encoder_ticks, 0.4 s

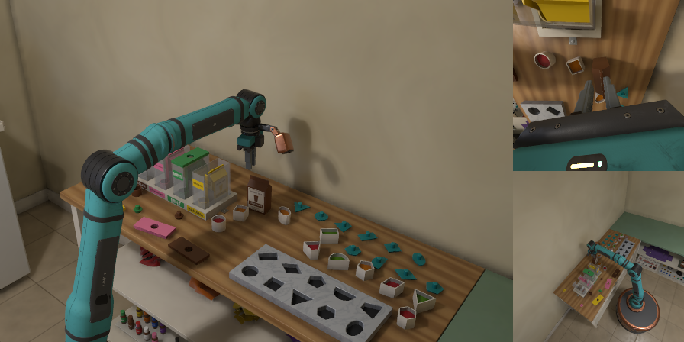R joints -17 11 80 -1 89 72, 740 200 183, 1 -1 -100, 82 57 0, 20. Base. Camera -104 -1220 1103, 45 74 -50, 86 -51 2
1857,2168,2953,2036,3061,2867,20,0,0,2048

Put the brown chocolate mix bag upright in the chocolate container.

1894,2185,2942,2050,3064,2904,20,0,0,2048
